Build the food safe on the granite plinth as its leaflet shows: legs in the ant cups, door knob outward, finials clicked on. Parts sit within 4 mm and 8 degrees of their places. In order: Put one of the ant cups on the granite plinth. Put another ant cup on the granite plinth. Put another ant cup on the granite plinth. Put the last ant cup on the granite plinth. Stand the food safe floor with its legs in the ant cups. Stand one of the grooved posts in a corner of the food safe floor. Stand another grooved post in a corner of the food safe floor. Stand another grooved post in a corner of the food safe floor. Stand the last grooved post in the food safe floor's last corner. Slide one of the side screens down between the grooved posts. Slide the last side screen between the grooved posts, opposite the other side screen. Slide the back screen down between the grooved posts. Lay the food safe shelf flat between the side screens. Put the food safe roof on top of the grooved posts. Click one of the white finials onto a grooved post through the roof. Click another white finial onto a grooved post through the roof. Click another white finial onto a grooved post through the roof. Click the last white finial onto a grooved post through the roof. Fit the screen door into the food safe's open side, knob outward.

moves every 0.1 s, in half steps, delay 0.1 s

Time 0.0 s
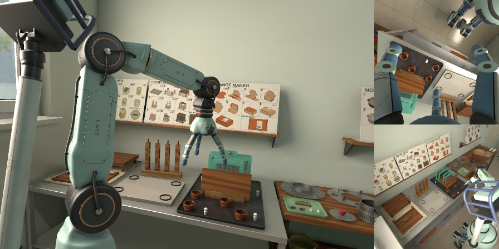C509 R515559447500600500405500532142t500418647i571541647m429541647e443482400

hold
R500496500
R500484500e500484500
R500468500e500468498
R502456502e500460498
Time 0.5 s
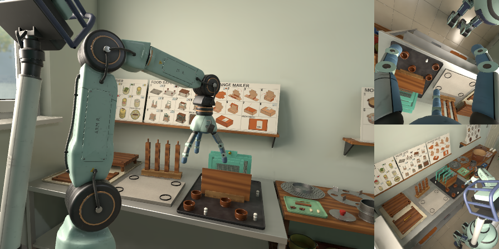C509 R514555447500600500405500532142t500418647i571541647m429541647e443479400

R500450502e500460498
R500452500e500460498
R500458500e500458498
R500458502e500456498
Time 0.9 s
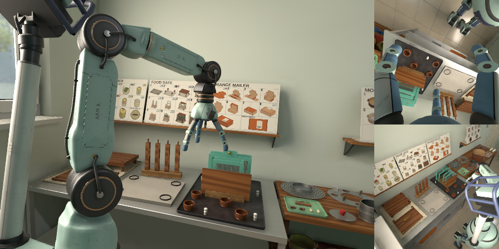C509 R515544447500600500405500532142t500418647i571541647m429541647e443470400

R500456502502500500500e500454498
R500462500e502454498
R500462500e502454498
R500464500e504454500
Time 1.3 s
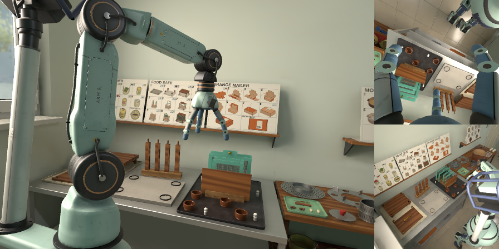C509 R515535447500600501405500533142t500418647i571541647m429541647e443460399

R500476500498500500500e506454500
Re506472500
R500502498
hold
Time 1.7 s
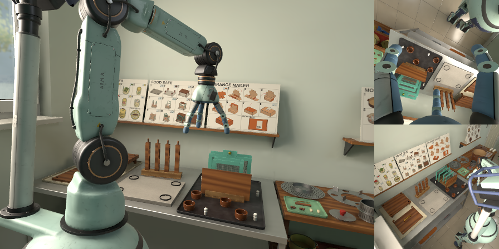C509 R515533447500600500405500533142t500418647i571541647m429541647e444453399

hold
hold
hold
B507501506
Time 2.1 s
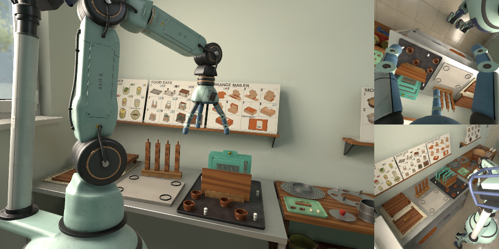C509 R515532447500600500405500533142t500418647i571541647m429541647e444453399

R500498500 B520502517
B529503524
B528503523
B517501513
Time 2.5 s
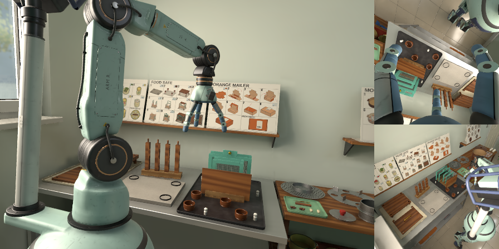C509 R514532462500600500404500527142t500418647i571541647m429541647e446453409

hold
hold
hold
hold
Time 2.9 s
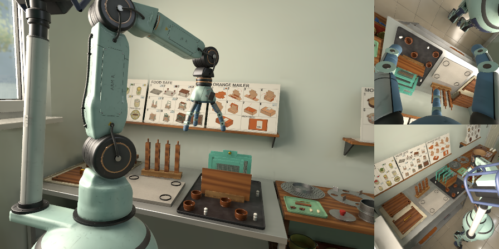C509 R514532461500600501404500526142t500418647i571541647m429541647e446453410

hold
hold
hold
R498522508500496500500t500509500i492495500m508495500
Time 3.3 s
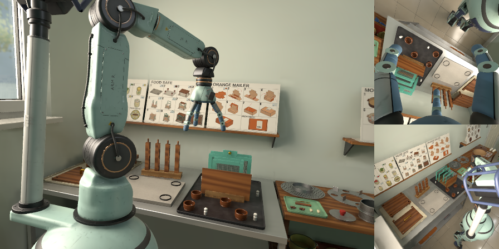C509 R514532462500600501404500526142t500418647i571541647m429541647e446453410

R497544522500492500500t500512500i490494500m510494500
R495552526500488500500t500511500i490495500m510495500
R495554524500488500500t500508499i491495499m509495499
R495558524500488500500t500506500i491495500m509495500
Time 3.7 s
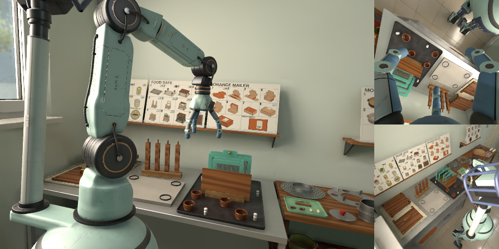C509 R513543467500600500402500519121t500431647i559534647m441534647e450454413

R495556526500488500500t500505500i491494500m509494500
R495556528502488500500t500506500i490494500m510494500
R497556526502490500500t500507500i490494500m510494500
R495556524500490500500t500508500i490495500m510495500
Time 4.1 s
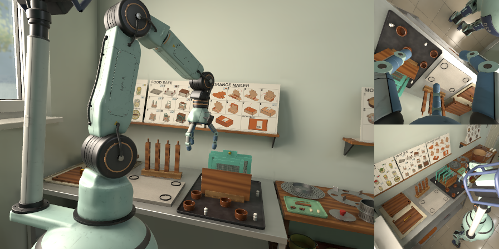C509 R512556473500600500400500510098t500439647i547527647m453527647e456455419

R495554524500488498500t500508500i496498500m504498500
R495556526502488498500t500508500i496498500m504498500
R495558526502488500500t500508500i496498500m504498500
R495556526500488500500t500509500
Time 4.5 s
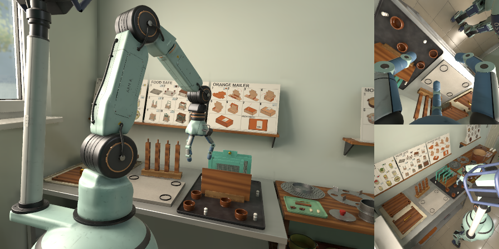C509 R511569479500600500400500501082t500449647i541524647m459524647e462457426

R495556526500488500500t500502500i493496499m507496499
R495556526502488500500t500513498i480488495m520488495
R497554526502490500500t500506499i493496499m507496499
R495558526500490500500t500501500i505503501m495503501
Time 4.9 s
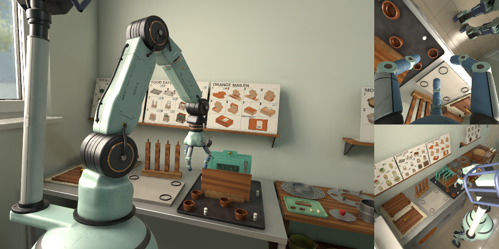C509 R510581484500600500400500492053t500460646i527516644m473516644e468461435

R495556526500488500500
R495556526502488500500
R495558526502488498500
R495558524500488498500
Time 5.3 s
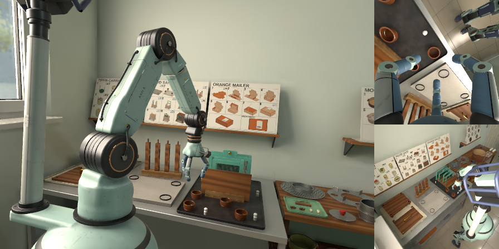C509 R509594490500600500401500483073t500455646i538522647m462522647e473467445

R497556524500488500500
R497558520502492500500
R497560516502494500500
R498552510
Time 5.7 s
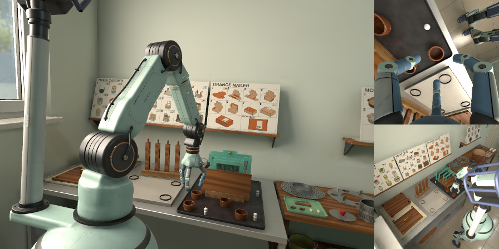C509 R508607495500600500403500476073t500455647i539523647m461523647e478474454

R498540504500498500500
R500524500
hold
hold
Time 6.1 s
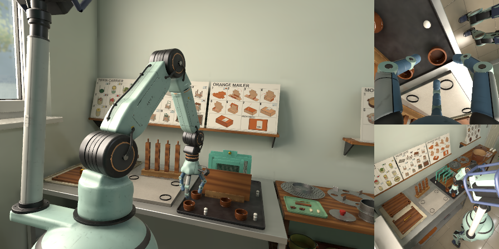C509 R508613495500600500403500475073t500455647i539523647m461523647e480478457

hold
R498524500t500502500i497498500m503498500
R498548500502500500500t500506499i492495498m508495498
R498552500t500505500i496497500m504497500
R500548498t500502500i497498500m503498500
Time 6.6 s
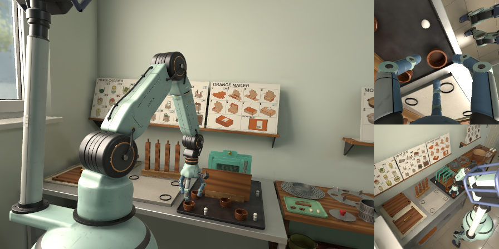C509 R508620495500600500403500475064t500459646i534520646m466520646e483483461

R500542500t500507499i492496499m508496499
R500536500t500502500i497499500m503499500
R500520500t500507499i492496498m508496498
Rt500503501i497498501m503498501
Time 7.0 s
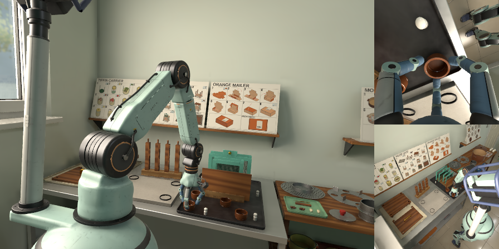C509 R508628495500600500403500475054t500464646i529517646m471517646e486488465

R500500500t500503501
Rt500500501i500500501m500499500
Rt500505498i493496497m507496497
Rt500511496i486492494m514492494
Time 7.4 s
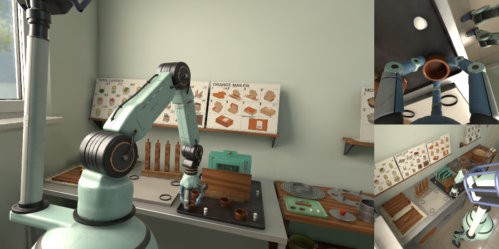C509 R508628495500600501403500475050t500465647i528516647m472516646e486488465

Rt500512496i484491494m516491494
Ri486492495m515492495
hold
hold
R500474502
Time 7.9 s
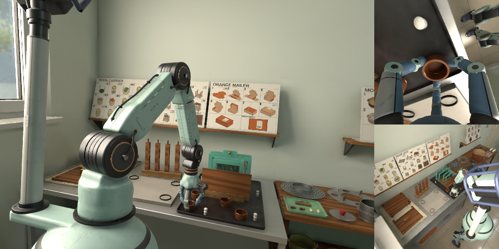C509 R508629495500600501403500475047t500467646i527515646m473515646e486488465

R494448506
R473446521500498500500
R452458542500494500500
R431474565500492500500
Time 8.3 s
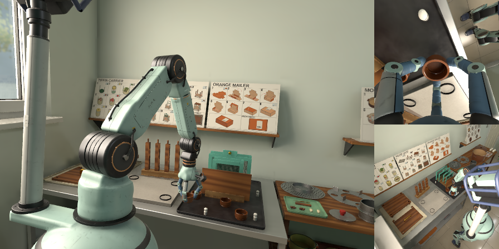C509 R502618500500600501404501473047t500467646i527515646m473515646e479481462

R418490578500492500500
R412496582498492500500
R412496580500492500500
R412498580502492502500
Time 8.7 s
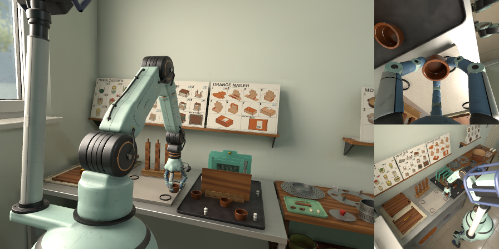C509 R483616518501600500406501467047t500467646i527515646m473515646e467483469

R412498582502492502500
R412498582500492500500
R412496580500492500500
R410496580502492502500
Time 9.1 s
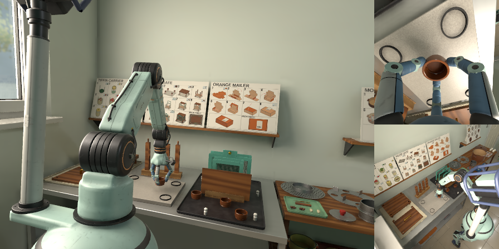C509 R463615536501600500408501461047t500467646i527515646m473515646e457489477

R412498580502492502500
R412498582500492502500
R412496584500492500500
R410496582502492500500
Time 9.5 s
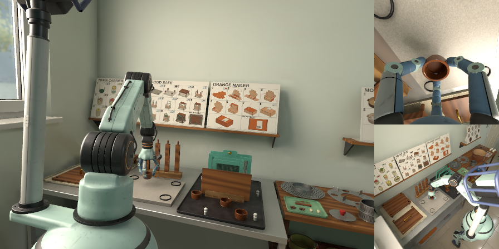C509 R443614554501600500410500456047t500467646i527515646m473515646e446500485

R414500578502492502500
R427506567502494502500
R444514551502494500500
R466522532
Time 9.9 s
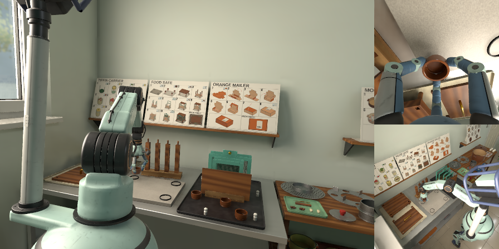C509 R427616568501600500413500451047t500467646i527515646m473515646e438515491

R485528515
R498518504
hold
hold
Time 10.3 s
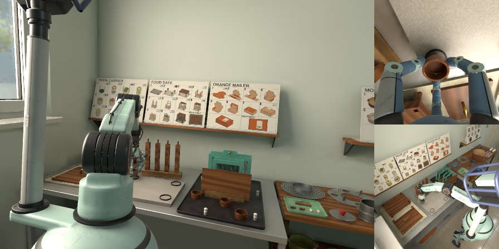C509 R425619570500600501413501451047t500467646i527515646m473515646e437519493

R500500500
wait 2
R500512500
R500524500
R500526500
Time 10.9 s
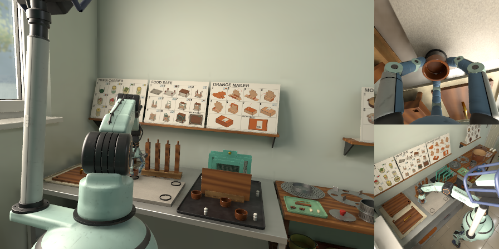C509 R425621570500600501413501451047t500467646i527515646m473515646e437521493

R502520500
R502512500
hold
hold
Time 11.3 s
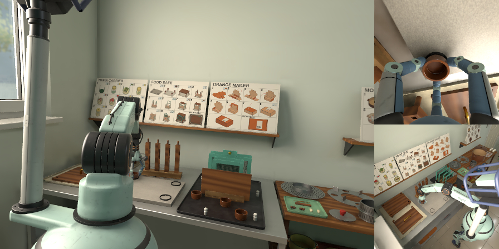C509 R425624570500600501413501451047t500467646i527515646m473516646e437522494

R500500500
hold
hold
hold
R500500500
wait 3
Rt500508498i490495497m510495497
R500504500t500502499i497498499m503499499
R500506500t500499500i501501500m499501500
Rt500497500i503502500m497502500
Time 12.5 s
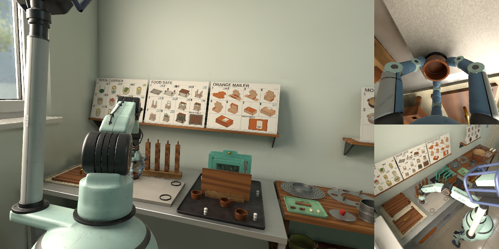C509 R425624570500600501413501451049t500466646i528516646m472516646e437522494

Rt500495500i506503500m495503500
Rt500492500i508504500m492504500
Rt500495501i506503501m494503501
hold
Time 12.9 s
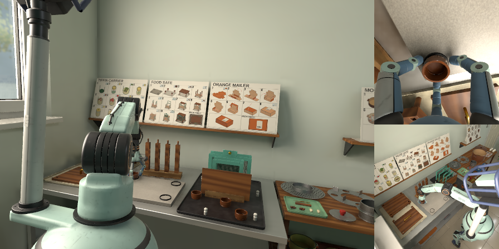C509 R425625570500600501413501451064t500459646i534520646m466520646e437523494

hold
hold
R500494500t500498500i502501500m498501500
R500474500
R506454496t500497500i503502500m497502500
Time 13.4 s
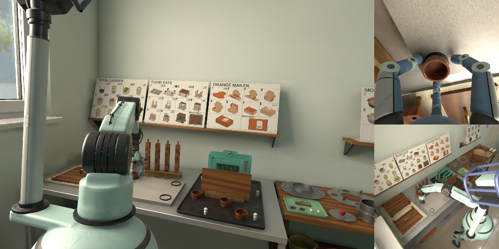C509 R425623570500600501413501451068t500457647i537521647m464521647e437521493

R525444479500504500500
R550450460500510500500t500498500m498501500
R571462445498514500500
R583474434498516500500
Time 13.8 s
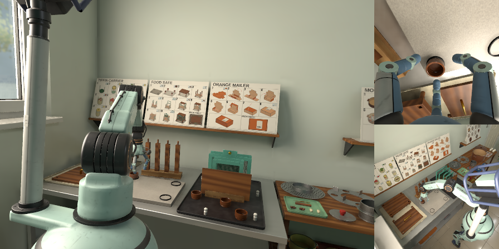C509 R435612562500600501410501456073t500455647i539522647m461522647e442505488

R589480434498516500500
R593482438498516500500
R601486443498516500500
R605490447498516500500
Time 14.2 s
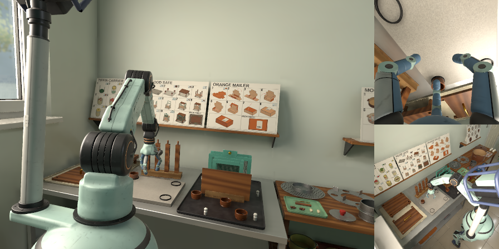C509 R456608549500600501405500468073t500455647i539522647m461522647e453493480

R602492455498516500500
R606494457498518500500
R606496459500516500500
R606496459500516498500
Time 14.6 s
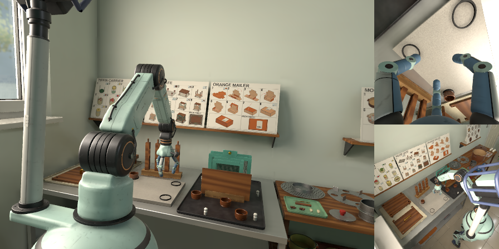C509 R480607539499600501402499480073t500455647i539522647m461522647e465488475

R606494459498516498500
R606494459498516500500
R608496459498518500500
R604500459498516498500
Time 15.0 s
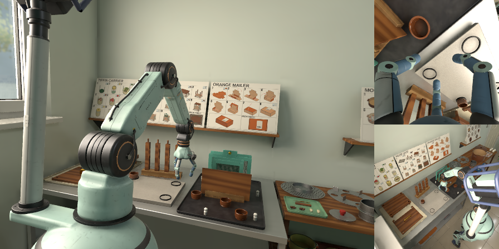C509 R503606530499600500400499493073t500455647i539522647m461522647e476487470

R584514466500512498500
R555526478500508498500
R531532489500506498500
R512530495
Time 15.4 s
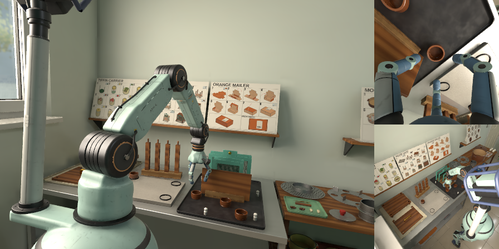C509 R517611524500600500400500500073t500455647i539522647m461522647e484491469

R502516498
R500506500
hold
hold
R496524502t500501500i499500500m501499500
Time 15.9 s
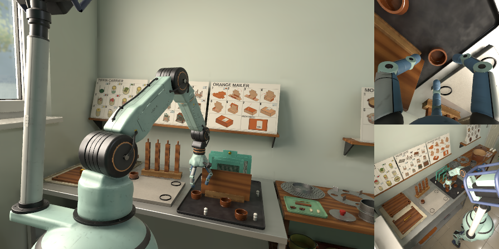C509 R517613524500600500400500500073t500455647i539522647m461522647e484492470

R494546502t500505499i494497499m506497499
R496552502t500505500i496498500m504498500
R496548502t500501500i499499500m501499500
R498544500t500506499i493496499m507496499
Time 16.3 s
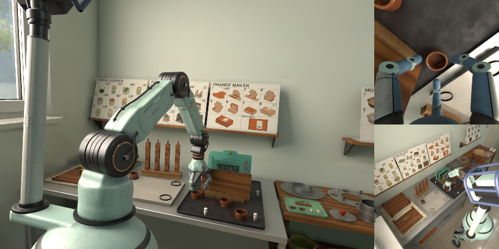C509 R517622525500600500400500500065t500459646i535520646m465520646e486498474

R500536500t500505500i496498500m504498500
R500522500i496498500m504498500
Rt500504501i497498501m503498501
Rt500504500i496498500m503498500
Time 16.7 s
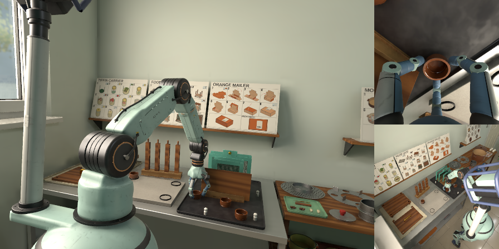C509 R516628525500600500400500500056t500464646i531518646m469518646e487501475

Rt500505500i496498500m504498500
Rt500501500i500499500m504498500
Rt500499500m504498500
Rt500503499i497498499m502499499
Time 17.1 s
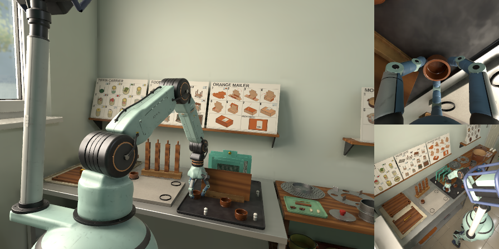C509 R516628525500600500400500500050t500467647i529517647m472516647e487501475

Rt500509498i490494497m507496498
Rt500514496i483491494m512492495
Rt500515495i482490493m515491494
hold
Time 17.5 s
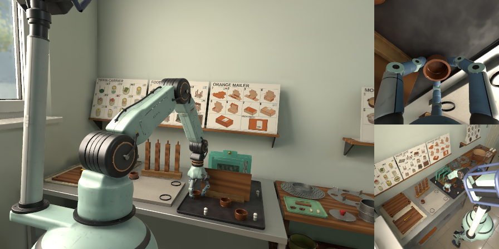C509 R516628525500600500400500500047t500468646i527517646m473515646e487501475

Ri484489494m516491494
Rt500513496
hold
R500496500
R500474500
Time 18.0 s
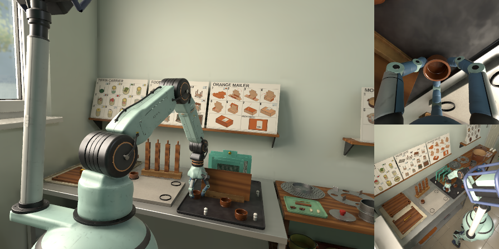C509 R516628525500600500400500500047t500469646i527517646m474515646e487501475

R494450500
R464444500500492502500
R430456503500484502500
R402474504498478500500
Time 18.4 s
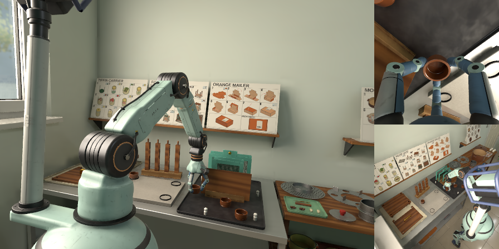C509 R511619525500600500400500496047t500469646i527517646m474515646e481493472

R384488505498474500500
R376494504500472500500
R376494502500472502500
R376494502500472502500
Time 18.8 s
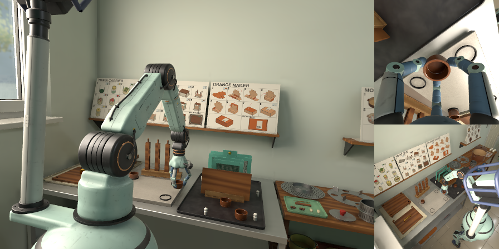C509 R485616526500600500403500477047t500469646i527517646m474515646e467487473

R378494504500474502500
R376494504500472502500
R378494504500472502500
R376494504500474502500
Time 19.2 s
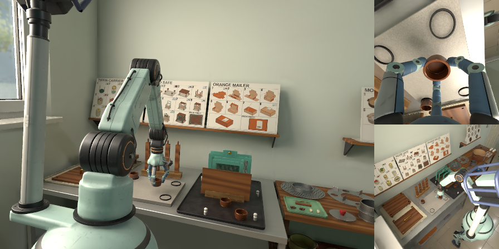C509 R458615526500600500410500457047t500469646i527517646m474515646e453484473

R378496502500474502500
R378496502500472500500
R382496503500472500500
R394502503500476502500
